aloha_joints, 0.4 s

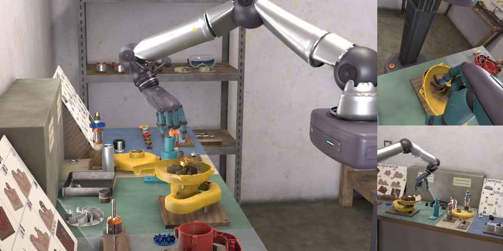R joints 54 69 39 55 154 -102 37, 455 -313 188, -13 -11 -99, -58 82 -2, 42, tips 15 8 124, 15 86 126, 7 44 74, -10 40 66, -22 39 60. Torso joints 833. Base. Camera 684 1330 604, -16 -96 -23, -99 16 1
[0.936, 1.197, 0.678, 0.956, 2.690, -1.785, 0.641, 0.44, 0.015, 0.008, 0.124, 0.015, 0.086, 0.126, 0.007, 0.044, 0.074, -0.010, 0.040, 0.066, -0.022, 0.039, 0.060, 0.833, 0.000, 0.000, 0.000]

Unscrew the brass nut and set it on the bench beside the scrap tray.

[1.236, 1.224, 1.016, 1.381, 2.654, -1.447, 0.999, 0.44, 0.015, 0.007, 0.124, 0.015, 0.086, 0.126, 0.007, 0.044, 0.074, -0.010, 0.041, 0.065, -0.021, 0.039, 0.060, 0.833, 0.000, 0.000, 0.000]
